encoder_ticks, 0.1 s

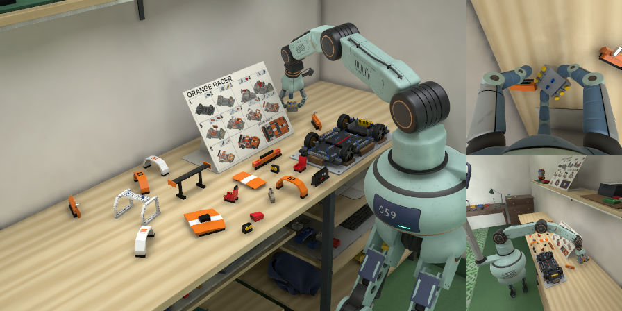R joints 112 72 48 -2 43 -153, -361 -699 71, -28 -25 -93, 67 64 -37, 49, tips 0 -31 147, 29 17 147, -28 17 147. Torso joints 261. Base. Camera 1341 630 928, -63 -63 -45, -68 73 -5
3322,2865,2598,2021,2540,309,49,0,-31,147,29,17,147,-28,17,147,261,0,0,2048

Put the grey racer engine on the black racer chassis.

3322,2832,2659,2017,2519,344,33,0,-32,146,24,15,146,-23,15,145,261,0,0,2048
